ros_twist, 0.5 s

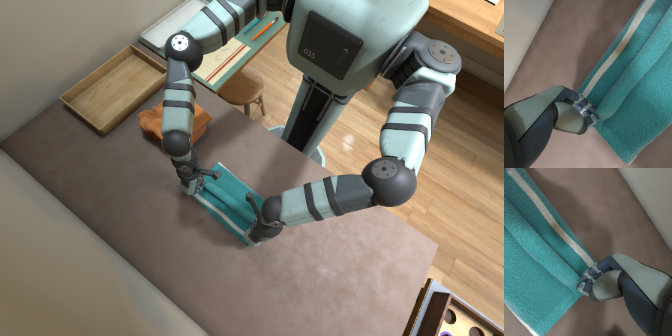R 525 -105 816, -52 2 -85, 85 4 -52, 1, tips 14 34 103, 17 48 105, 4 48 105, -11 42 102. L 517 131 817, -52 1 -85, -85 7 52, 1, tips 14 -35 102, 18 -50 105, 4 -48 104, -11 -45 103. Base. Camera 651 145 1616, -32 -18 -93, -63 78 7

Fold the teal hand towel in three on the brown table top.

right_twist: {linear: {x: -0.002, y: 0.000, z: 0.000}, angular: {x: 0.01, y: -0.07, z: 0.00}}
right_gripper: {position: 0.001}
right_thumb: {thumb_x: -0.002, thumb_y: -0.011, thumb_z: 0.006}
right_index: {index_x: 0.000, index_y: 0.004, index_z: 0.002}
right_middle: {middle_x: 0.000, middle_y: 0.003, middle_z: 0.002}
right_ring: {ring_x: 0.000, ring_y: 0.002, ring_z: 0.000}
left_twist: {linear: {x: 0.004, y: 0.000, z: 0.000}, angular: {x: -0.01, y: -0.07, z: 0.00}}
left_gripper: {position: 0.000}
left_thumb: {thumb_x: -0.001, thumb_y: 0.009, thumb_z: 0.005}
left_index: {index_x: -0.001, index_y: -0.005, index_z: 0.004}
left_middle: {middle_x: -0.001, middle_y: -0.002, middle_z: 0.002}
left_ring: {ring_x: 0.000, ring_y: -0.004, ring_z: 0.000}
cmd_vel: {linear: {x: 0.000, y: 0.000}, angular: {z: 0.000}}
